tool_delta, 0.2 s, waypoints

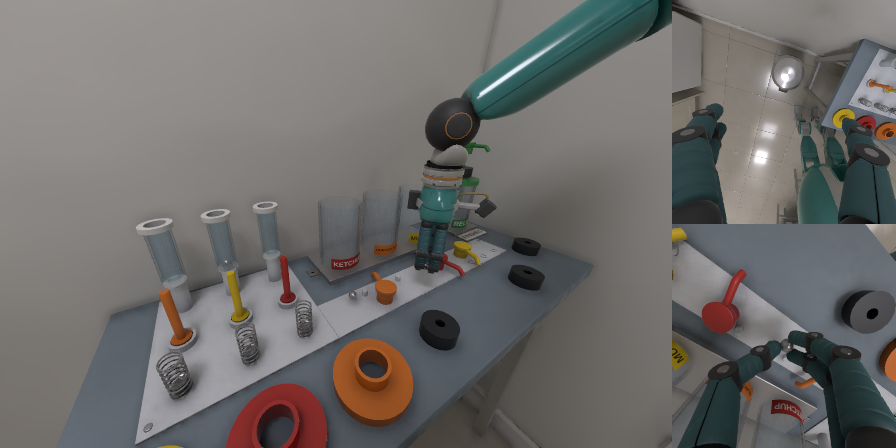R 170 236 360, 0 100 0, -34 0 -94, 6, tips 0 -12 145, 12 13 146, -12 10 147. L -475 -77 -24, 0 100 0, 71 0 70, 126, tips 0 75 145, 12 -74 147, -12 -74 147. Base. Head -45 24. Camera 292, 0 41 91, 100 0 0

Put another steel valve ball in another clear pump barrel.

R470514461500500500494t500503499i500496499m500498499 L500500500 B500500500 E501500
